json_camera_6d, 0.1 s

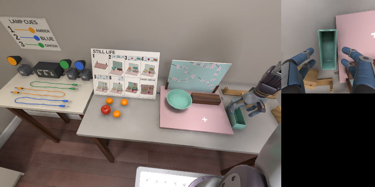R 554 95 726, 0 64 77, -98 -16 13, 74, tips 18 -45 146, 18 45 147, -18 45 147, -18 -45 146. Base. Camera 703, 0 -64 -77
{"arm": {"position": [0.554, 0.095, 0.726], "rotation": [-0.200, 0.751, -0.629, -0.980, -0.155, 0.126], "gripper": 0.074, "thumb": [0.018, -0.045, 0.146], "index": [0.018, 0.045, 0.147], "middle": [-0.018, 0.045, 0.147], "ring": [-0.018, -0.045, 0.146]}, "base": [0.000, 0.000, 0.000]}

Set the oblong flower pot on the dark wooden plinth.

{"arm": {"position": [0.554, 0.099, 0.733], "rotation": [-0.202, 0.751, -0.629, -0.979, -0.158, 0.127], "gripper": 0.075, "thumb": [0.018, -0.045, 0.146], "index": [0.018, 0.045, 0.147], "middle": [-0.018, 0.045, 0.147], "ring": [-0.018, -0.045, 0.146]}, "base": [0.000, 0.000, 0.000]}
